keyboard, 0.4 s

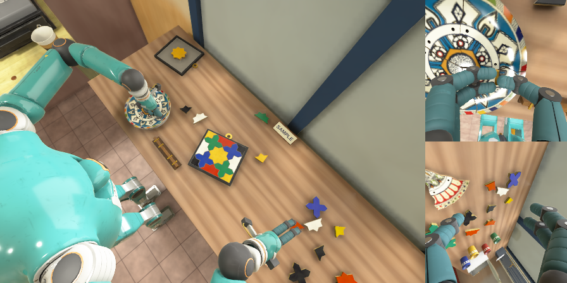R 187 639 -84, 65 76 8, 57 -55 61, 96, tips 0 -59 145, 12 58 146, -12 51 146. L -274 766 399, 1 100 -1, 77 -1 -64, 0, tips 0 10 129, 12 -7 130, -12 -7 130. Base. Camera 1636, -2 94 33, 100 3 0

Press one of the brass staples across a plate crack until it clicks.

R> x1 L> a1 f10 w3 x1
